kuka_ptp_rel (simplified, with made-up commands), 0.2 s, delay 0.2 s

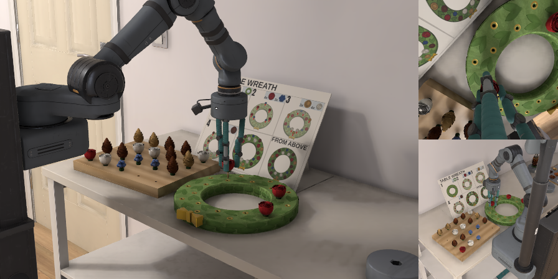R joints 63 -54 44 100 -11 42 -20, 518 -200 83, 0 0 -100, 0 -100 0, 34. Torso joints 785. Camera -645 -1271 649, 68 67 -30, 70 -71 1

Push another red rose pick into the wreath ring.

PTP_REL {A1 2.61, A2 -3.10, A3 2.31, A4 -1.98, A5 0.13, A6 -0.39, A7 0.58}
GRIP(29.6)
